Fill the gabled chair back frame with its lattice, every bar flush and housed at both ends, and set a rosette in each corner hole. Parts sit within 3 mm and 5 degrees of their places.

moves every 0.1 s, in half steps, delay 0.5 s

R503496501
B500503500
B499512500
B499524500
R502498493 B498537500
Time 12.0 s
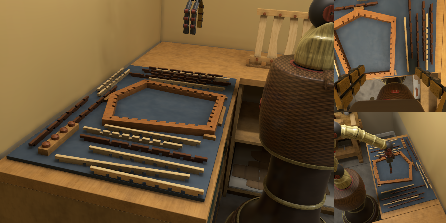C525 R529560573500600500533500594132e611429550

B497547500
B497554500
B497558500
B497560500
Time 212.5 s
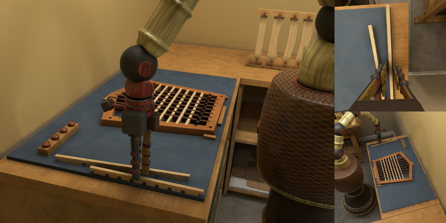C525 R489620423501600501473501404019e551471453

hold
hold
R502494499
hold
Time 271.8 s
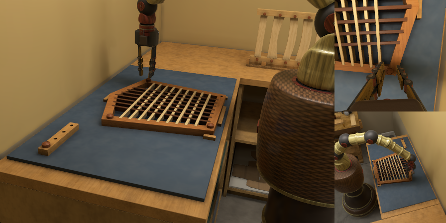C525 R480609587501600500404501526033e550476538

R448496376
R448498376
R446498377
R446496377
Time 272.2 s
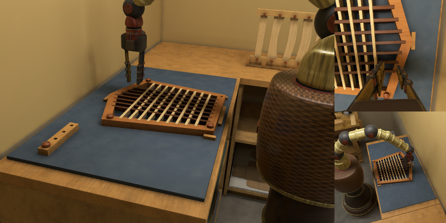C525 R469609562501600501404501526033e544475526

R448496376
R449496378
R449496378
R449496378
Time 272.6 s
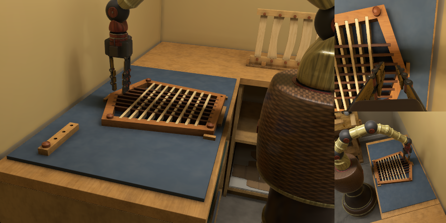C525 R457609537501600501404501526033e538477512

R446496377
R446496377
R449496378
R449496378
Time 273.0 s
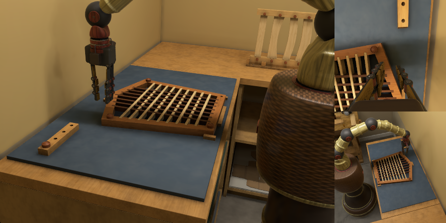C525 R446609512501600501404501526033e532482499

R449496378
R450496384
R456496394
R469496424
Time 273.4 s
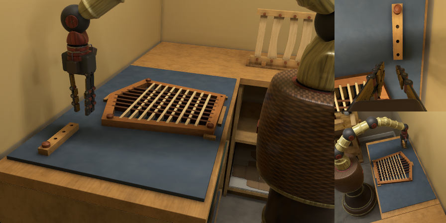C525 R435609487502600501404501526033e526490486

R483496453
R494496481
hold
hold
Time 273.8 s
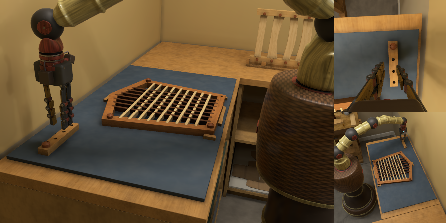C525 R424609463502600501404501526033e521505474

R505498503
R504510501
R504524501
R505532503
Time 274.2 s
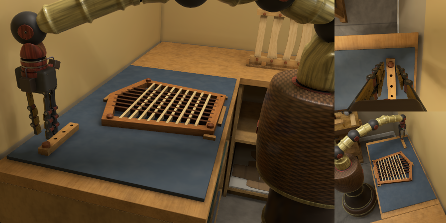C525 R419609454501600501404501526033e519511471

R503528503
R503520503
R505516503
R504508501
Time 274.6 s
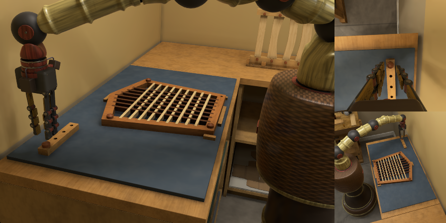C525 R419611454501600501404501526033e519512471

R504504501
hold
hold
hold
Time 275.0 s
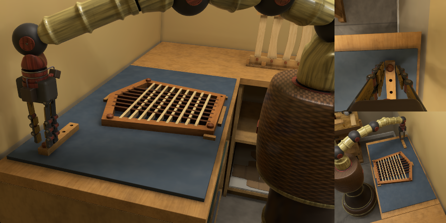C525 R419617454501600501404501526033e518516471

R507496502500500500467
hold
hold
hold
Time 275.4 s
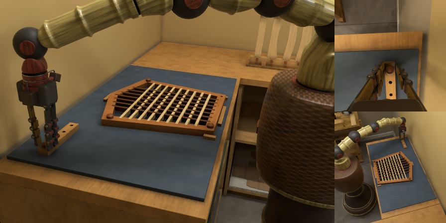C525 R419619454501600501404501526033e518517471

hold
hold
R505494503
hold
R505492503
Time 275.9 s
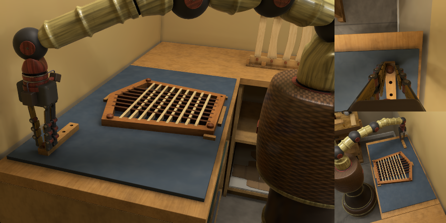C525 R419619454501600501404501526022e518517471

R504482501
R507468502
R515448508
R527436519
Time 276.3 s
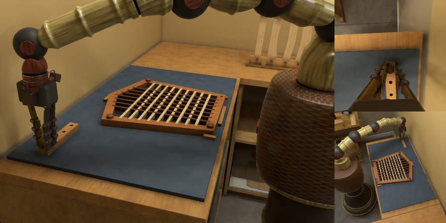C525 R419619454501600501404501526021e518517471

R549446537
R574468554
R598486570
R612490582
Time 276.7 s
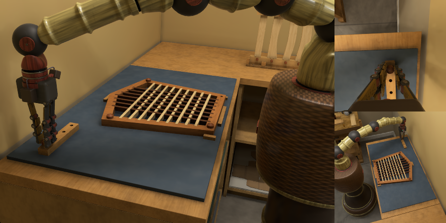C525 R420614454501600501404501526021e519512471

R621494590
R623496591
R621496590
R621496590
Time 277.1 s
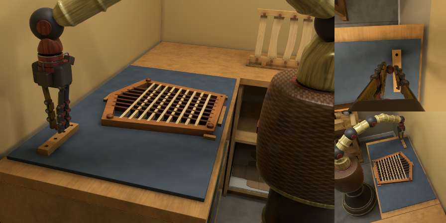C525 R433607464500600500403500526021e527490476

R621498590
R621498592
R621496592
R621496590
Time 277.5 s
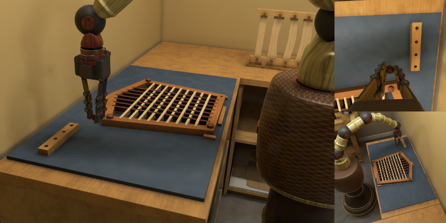C525 R457607481500600500404500526021e540471486

R621496590
R621498590
R619498592
R619498592
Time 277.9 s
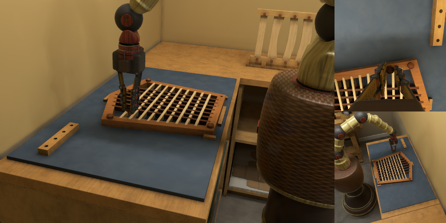C525 R481607499500600500403500526021e552460495

R621496592
R621496592
R621496592
R619498592
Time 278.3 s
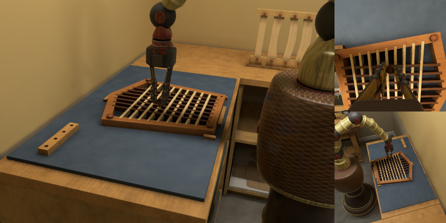C525 R505607517500600500403500526021e565452504

R619498592
R619500592
R608504583
R591510570
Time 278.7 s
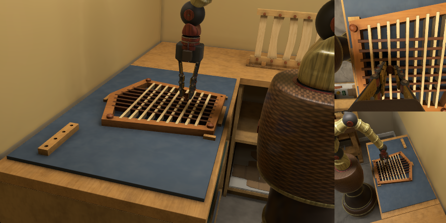C525 R529607535500600499403500526021e578447513

R561512546
R531510524
R509504510
hold
